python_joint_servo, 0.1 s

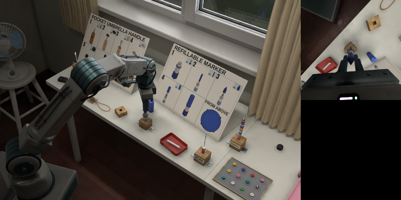R joints 55 40 36 89 -26 59 -131, 539 -294 830, 0 -1 -100, 88 48 0, 20. Torso joints 377. Camera -590 -659 1887, 73 22 -65, 29 -96 0
arm.servo_j([0.963, 0.692, 0.621, 1.554, -0.454, 1.035, -2.286])
arm.gripper.move(0.020)
torso.move(0.377)

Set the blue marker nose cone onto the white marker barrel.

arm.servo_j([0.961, 0.698, 0.617, 1.559, -0.459, 1.023, -2.282])
arm.gripper.move(0.014)
